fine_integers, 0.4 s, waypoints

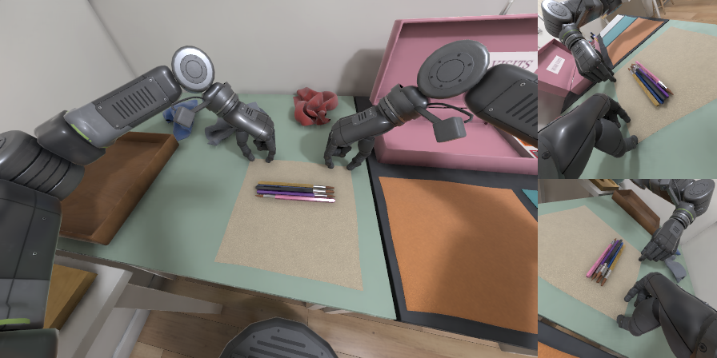R 567 -71 795, 0 0 -100, 0 100 0, 15, tips 15 25 125, 15 68 125, 6 43 74, -10 40 66, -21 39 59. L 568 124 795, 0 0 -100, -1 100 0, 15, tips 15 -26 124, 15 -68 125, 6 -43 74, -10 -40 66, -21 -39 59. Base. Head 12 32. Camera 260 18 1117, 59 17 -79, 19 -98 -7
56737,-7149,79493,-68,-31406,3,1527,1461,2522,12457,1526,6766,12514,622,4332,7424,-975,4016,6620,-2136,3922,5942,56752,12422,79477,-101,31397,-65,1507,1461,-2555,12419,1536,-6797,12516,641,-4327,7396,-975,-4025,6567,-2131,-3927,5929,0,0,0,2021,5502

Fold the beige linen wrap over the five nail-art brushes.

56781,-6983,79181,-61,-31376,14,802,1552,3121,12455,1526,6364,12513,587,4334,7342,-978,4019,6627,-2115,3922,5951,56765,12284,79263,-96,31417,-47,872,1561,-3059,12417,1534,-6398,12515,636,-4324,7403,-977,-4027,6576,-2108,-3928,5937,-7,-11,3,2019,5500
